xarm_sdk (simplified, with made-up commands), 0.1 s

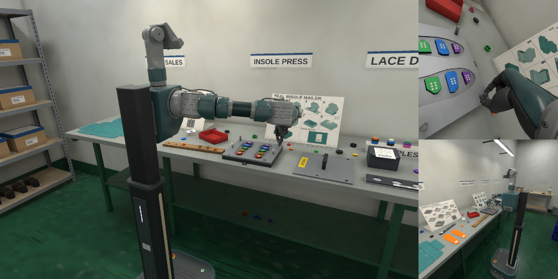R 574 -395 58, 1 0 -100, 76 65 0, 3, tips 18 33 124, 17 58 126, 7 45 63, -10 43 56, -22 42 51. Base. Camera -795 -733 603, 81 47 -35, 49 -87 -4
arm.set_servo_cartesian([573.6, -394.6, 57.8, 179.8, 0.3, 130.6])
arm.set_gripper_position(27)
arm.move_thumb(17.6, 33.4, 124.4)
arm.move_index(16.5, 58.0, 125.9)
arm.move_middle(6.6, 44.9, 62.6)
arm.move_ring(-10.3, 43.2, 56.0)
arm.move_little(-21.9, 41.6, 50.9)
base.move(0.0, 0.0, 0.0)

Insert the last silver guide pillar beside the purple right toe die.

arm.set_servo_cartesian([573.6, -394.5, 57.8, 179.8, 0.2, 130.6])
arm.set_gripper_position(47)
arm.move_thumb(17.6, 31.4, 124.4)
arm.move_index(16.6, 59.3, 125.7)
arm.move_middle(6.5, 44.9, 62.5)
arm.move_ring(-10.6, 42.8, 55.5)
arm.move_little(-21.3, 40.9, 51.1)
base.move(0.1, 0.0, 0.0)
